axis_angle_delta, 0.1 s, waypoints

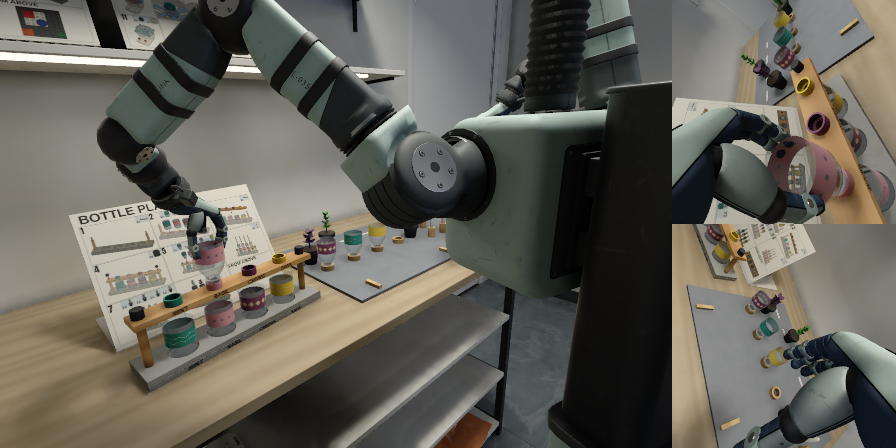R 388 -235 1133, 1 0 -100, 64 76 1, 81, tips 13 -10 103, 18 89 104, 3 90 105, -11 90 102. L 397 450 1001, 1 1 -100, -68 73 0, 49, tips 13 -7 105, 20 -69 105, 5 -68 105, -9 -35 47. Base. Camera -284 471 1218, 88 -38 -28, -41 -91 -5

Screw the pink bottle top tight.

right position: 0.0 0.0 0.0; rotation: -0.73 0.68 -0.09 0.1
left position: -0.2 0.2 0.0; rotation: 0.02 0.04 -1.00 15.5; gripper: 3.5; thumb: -0.1 -1.6 -0.1; index: -0.1 0.8 -0.1; middle: 0.0 1.0 -0.2; ring: 0.0 0.0 0.0
base: 0.0 0.0 0.0
